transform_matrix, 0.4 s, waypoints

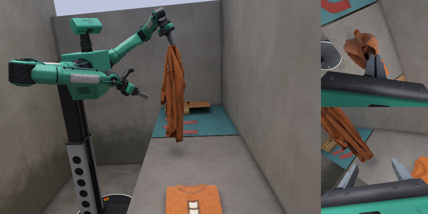R 456 -305 560, 58 60 -55, 60 -77 -20, 81. L 618 105 807, 37 0 -93, 76 -57 31, 3. Base. Camera 707 -1529 840, -12 95 -28, 99 10 -8
right matrix: 0.548 0.599 0.585 0.456 0.211 -0.775 0.596 -0.305 0.810 -0.203 -0.551 0.560; gripper: 0.081
left matrix: 0.529 0.763 0.372 0.618 0.823 -0.568 -0.005 0.105 0.208 0.308 -0.928 0.807; gripper: 0.003
base: 0.000 0.000 0.000

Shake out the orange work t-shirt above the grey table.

right matrix: 0.334 0.727 0.600 0.468 0.160 -0.671 0.724 -0.239 0.929 -0.146 -0.340 0.535
left matrix: 0.329 0.868 0.372 0.622 0.935 -0.354 -0.003 0.113 0.129 0.349 -0.928 0.808; gripper: 0.000
